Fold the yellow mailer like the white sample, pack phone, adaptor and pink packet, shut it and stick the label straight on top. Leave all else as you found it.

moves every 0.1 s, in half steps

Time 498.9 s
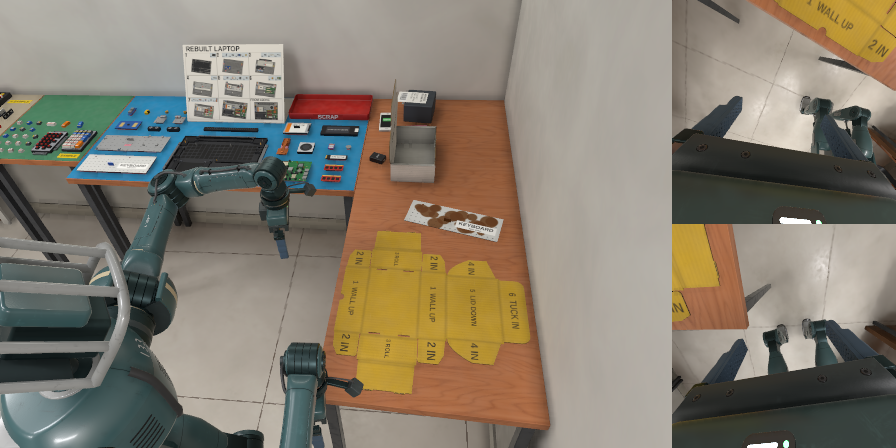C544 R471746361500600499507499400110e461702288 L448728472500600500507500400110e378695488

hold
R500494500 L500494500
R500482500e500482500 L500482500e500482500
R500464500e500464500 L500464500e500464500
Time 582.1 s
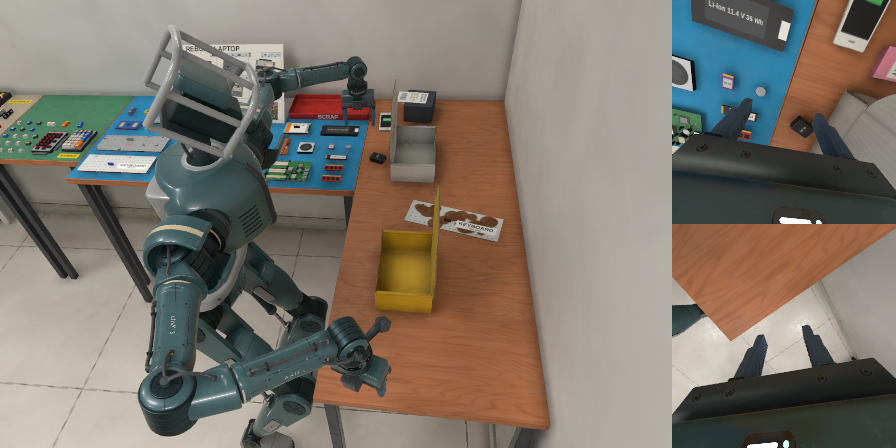C544 R498741376516598510587491451050e422677340 L500750633500600500600500491085e430691607

R500498500 B499536491
B500537491
B500537491
B500537491
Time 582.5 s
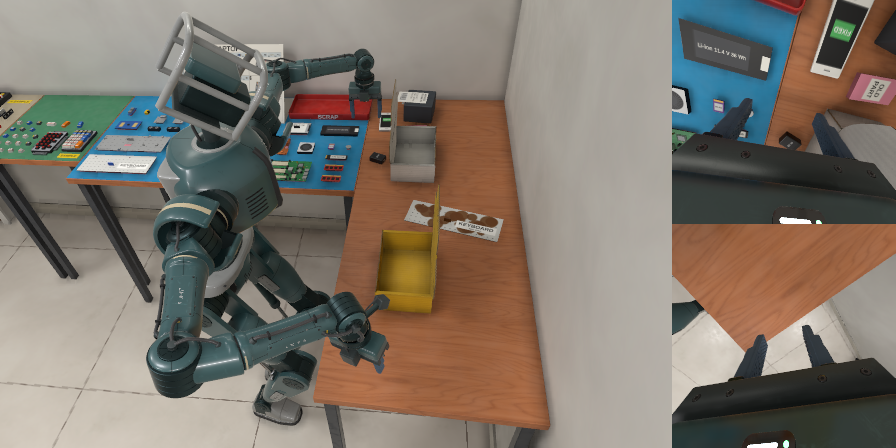C544 R498741389516598509585491448050e421677356 L506750646500600500599500489085e436691622

B500536491
B500534492
B500532492
B500529493
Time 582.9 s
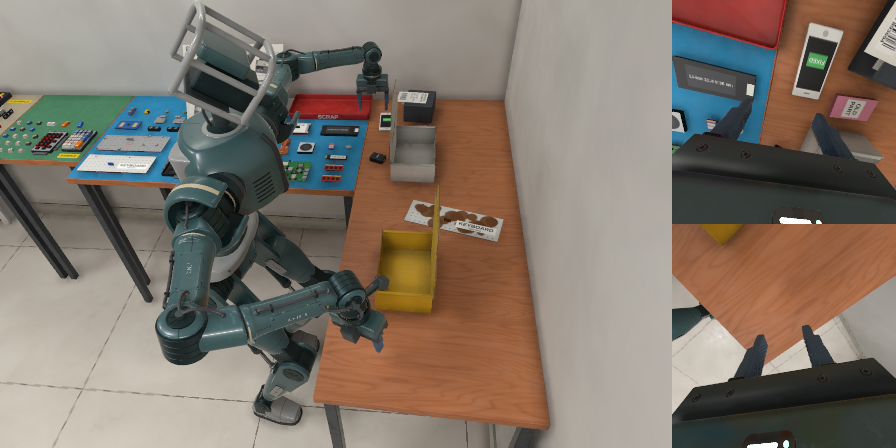C544 R498741402516598509584491446050e420677370 L513750658500600500599500486085e443691636

B500525494
B500521495
B500517496
B500512497
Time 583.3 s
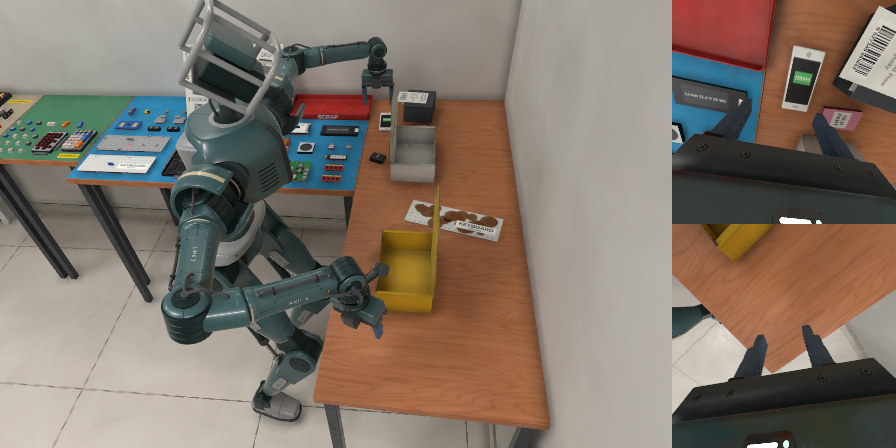C544 R499741410516598509583491445050e420677379 L518750666500600500599500485085e447691644

B500507498
hold
hold
hold
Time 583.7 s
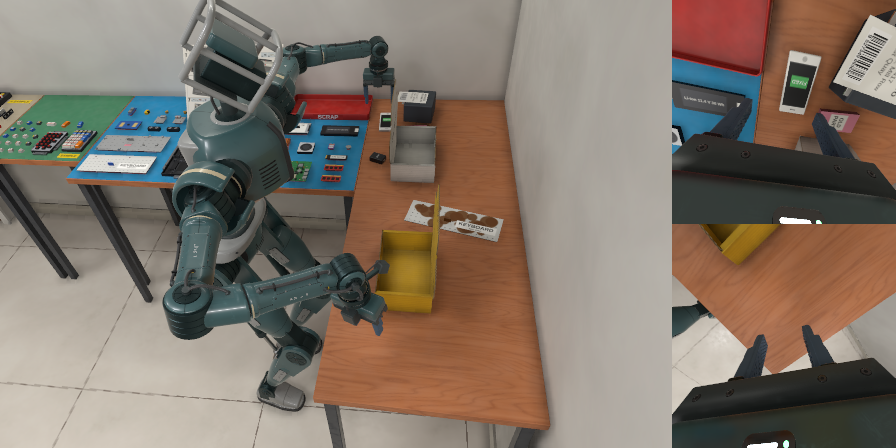C544 R499741411517598509583491445050e420677381 L519750667500600500599500484085e448691646

hold
hold
L520538505500498500496
L535574507
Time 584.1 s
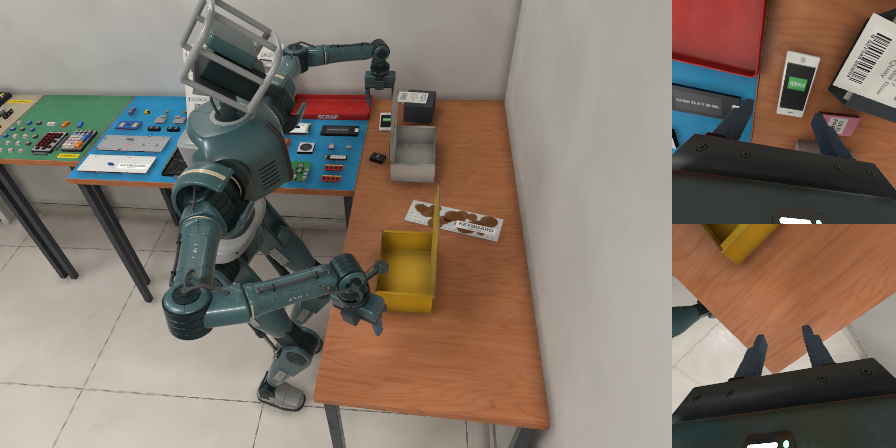C544 R498741411517598509583491445050e420677381 L521755668500600500599500485081e450690646

L533588507500498500500
L520586503
L510572501
L504554499
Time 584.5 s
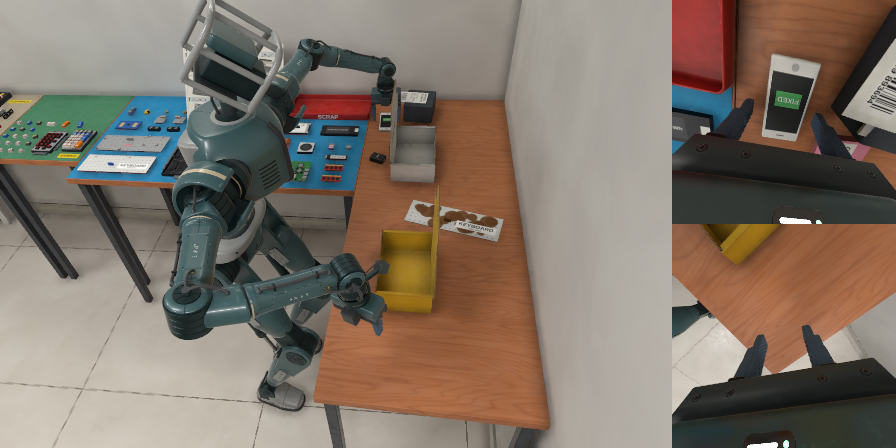C544 R499741411517598509583491445050e420677381 L525772669500600500599500485081e461686644

L502530498
hold
hold
hold
L500500500500500500496
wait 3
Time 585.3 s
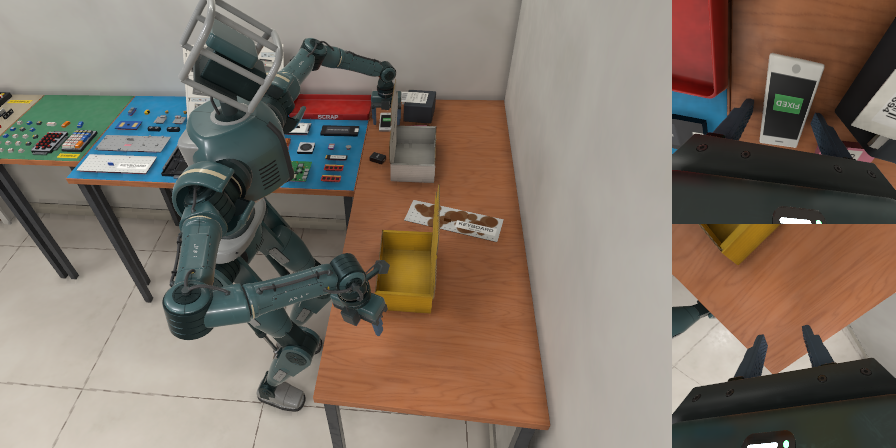C544 R499741411516598509583491445050e420677381 L525774668500600500599500485081e464686643

hold
hold
L500500500500500500496
hold
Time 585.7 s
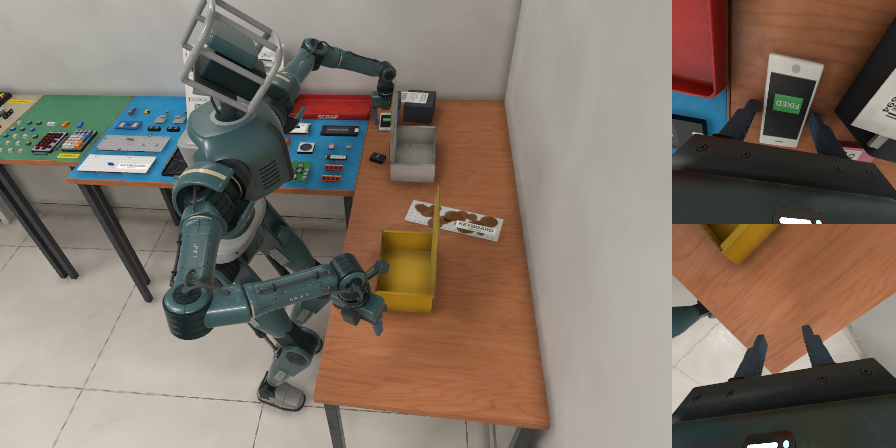C544 R499741411517598509583491445050e420677381 L526774668500600500599500485073e464686643

L500500500500500500496
hold
L500500500500500500496
hold
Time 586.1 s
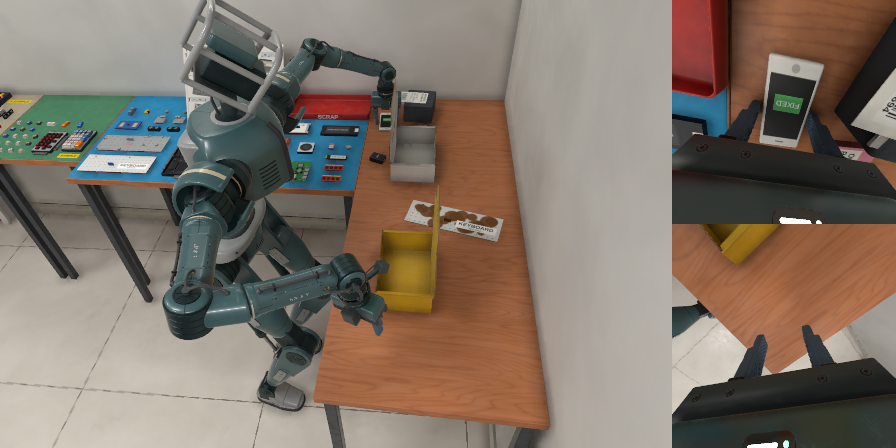C544 R499741411517598509583491445050e420677381 L526774668500600500599500485065e464686643

L500500500500500500496
hold
L500502500500500500496
hold
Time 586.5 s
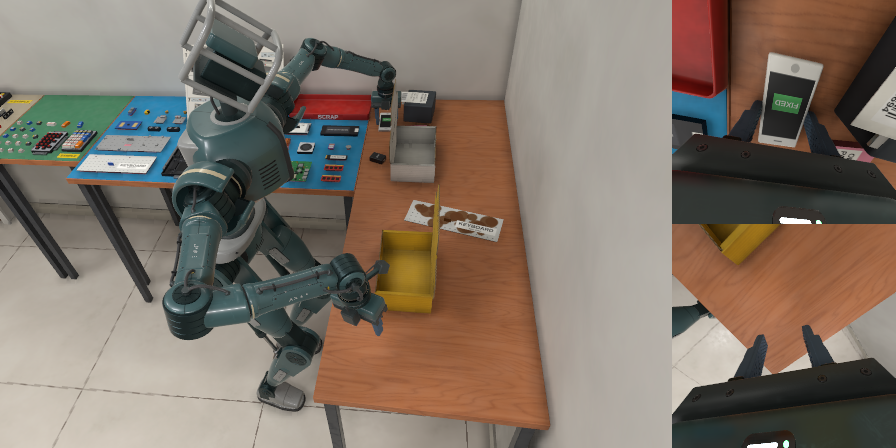C544 R499741411517598509583491445050e420677381 L526774668500600500599500485059e464686643

L500502502500500500496
hold
L494482499
L484450500e452504513
L472426496e433504517
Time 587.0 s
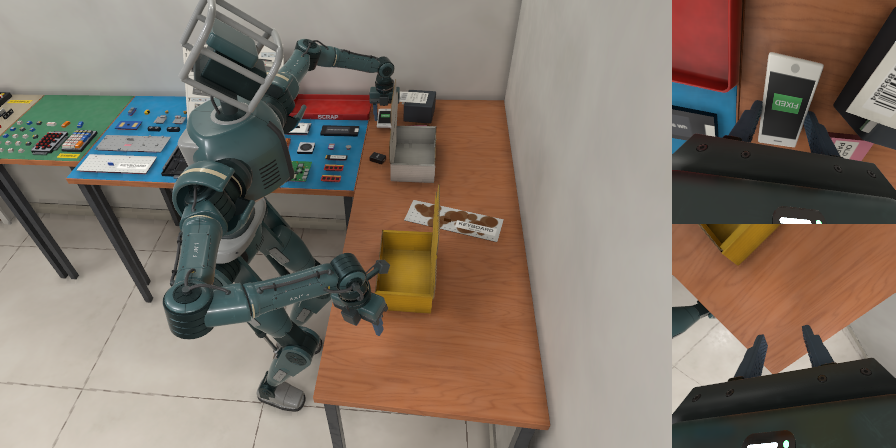C544 R499741411517598509583491445050e420677381 L523767668500600500599500486059e459686645

L465420491e430508512
L462422482500502500500e434506511
L468424471e443508504
L474442472
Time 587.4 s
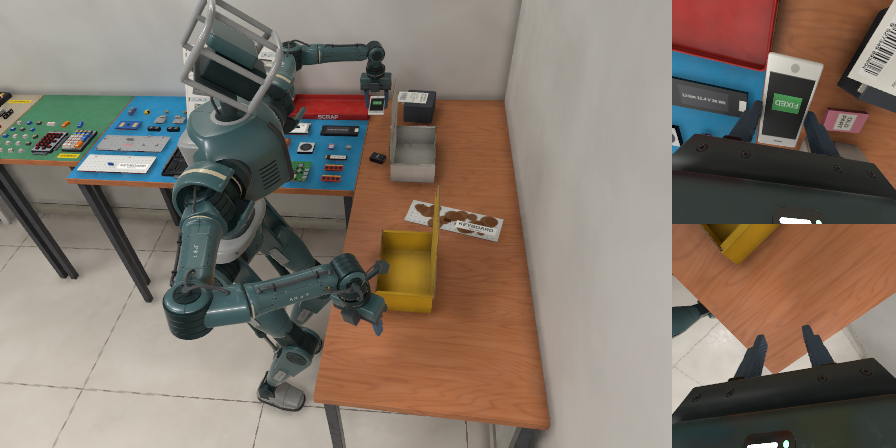C544 R499741411517598509583491445050e420677381 L516751664501600500599499485059e444688647

L490472482
hold
hold
hold
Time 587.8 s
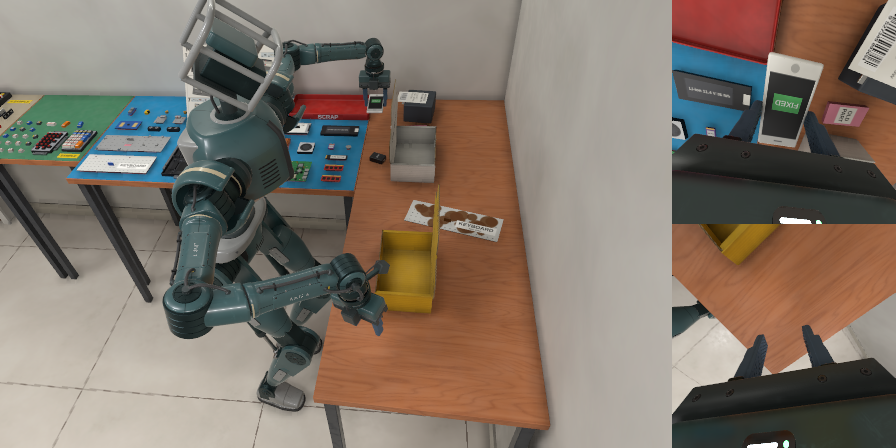C544 R499741411516598509583491445050e421676381 L515749663500600500599500485059e442688647

L491498466500516500500
L484496431500532500500
L480494418500538500500
L482492418500538500500
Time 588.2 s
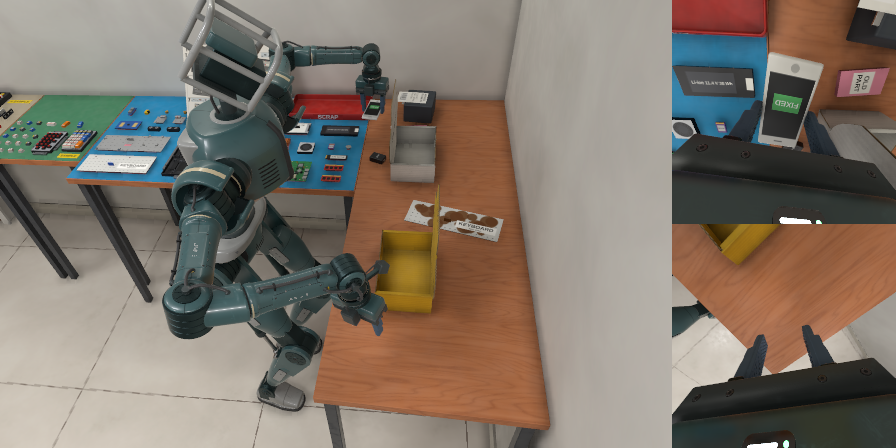C544 R499741411516598509583491445050e421676381 L512749649500600500593500464059e438689646

L481494420500536500500
L482494418500538500500e486504500
L482494418498538502500e496508499
L484494417498538502500
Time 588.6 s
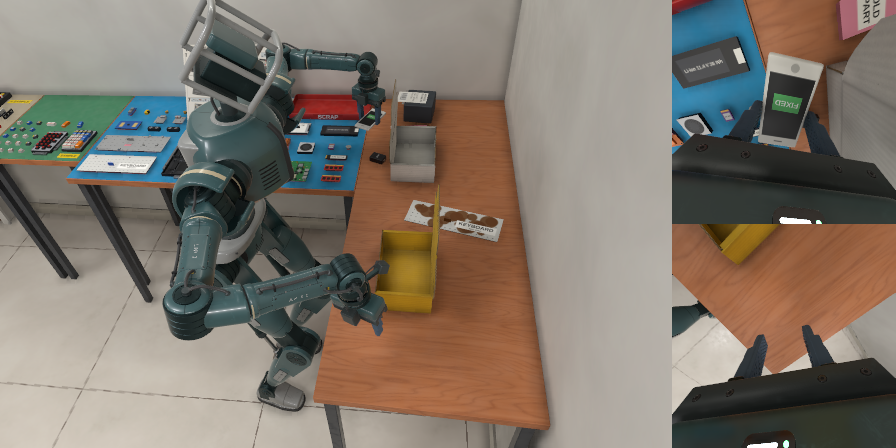C544 R499741411516598509583491445050e420677381 L509747632500600500579500439059e435689646

L485494419498536502500
L483496419497536504500
L485494419497538504500
L485494419497538504500
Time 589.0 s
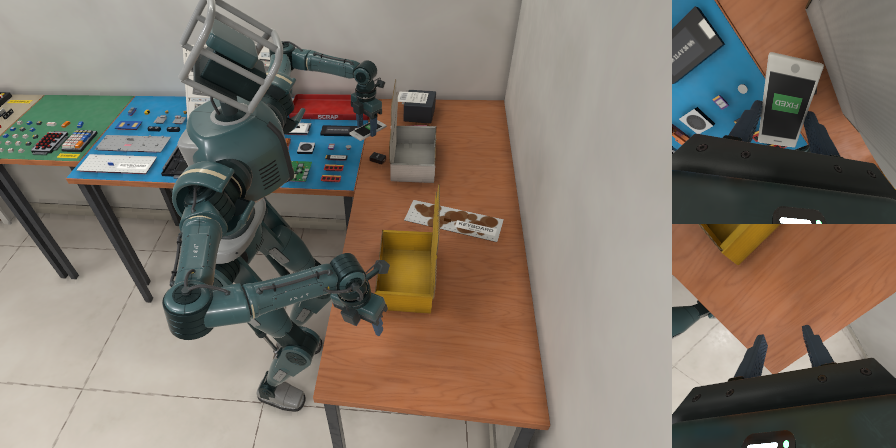C544 R499741411517598509583491445050e420677381 L506746614498600499559501420059e439688647

L485494419497536504500
L486494417498536502500
L485494419498536502500
L485494421497536504500
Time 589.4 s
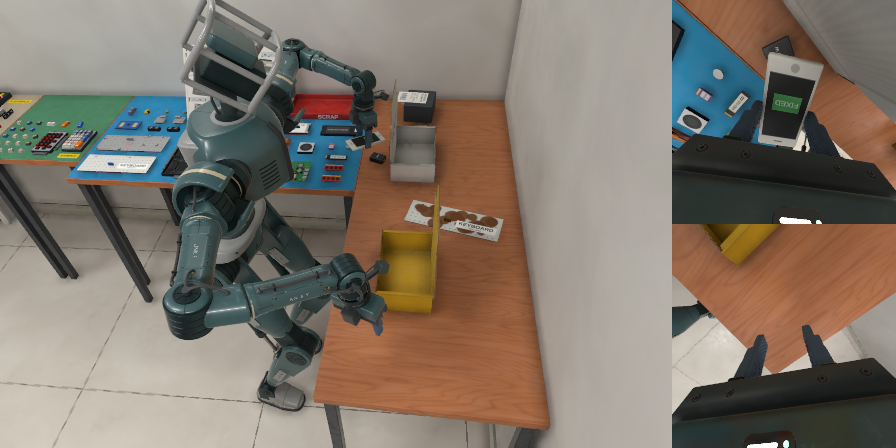C544 R499741411516598509583491445050e420677381 L503745596496600499536501407059e448686646

L485494419497538504500
L485494419498538502500
L489496422500536502500
L491498424500536502500
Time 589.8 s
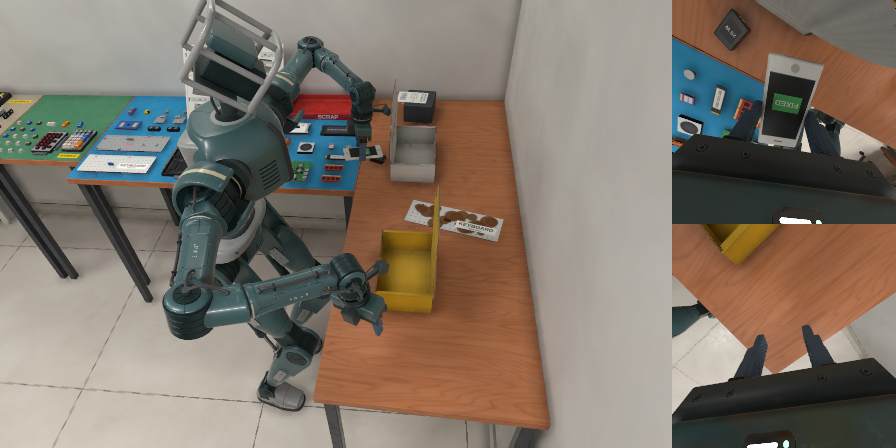C544 R499741411516598508583491445050e420677381 L501744579493600500508501400059e463684643

Re500500502 L495498422500536502500e588484466
L497498423498538500500
L499498425498538500500
L499500425500536500500
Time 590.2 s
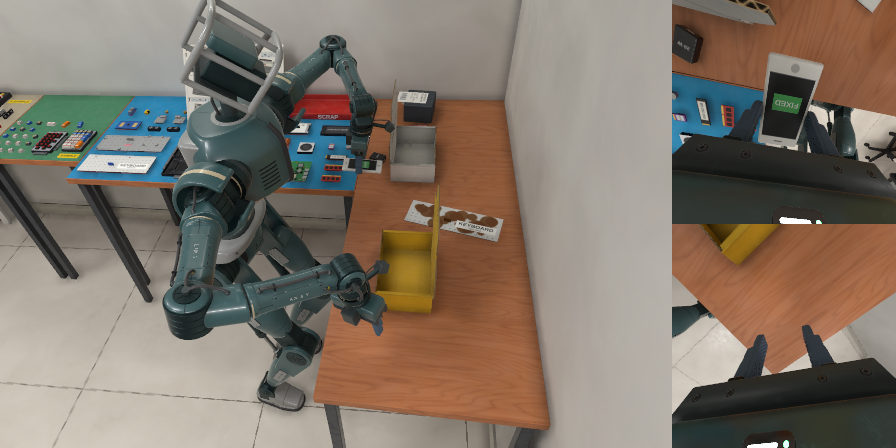C544 R499741411516598508583491445050e420677381 L500744562493600501480500402059e482681635

L507502422500536500500
L513502421498536500500
L518502420498536500500
L520502420496538497500
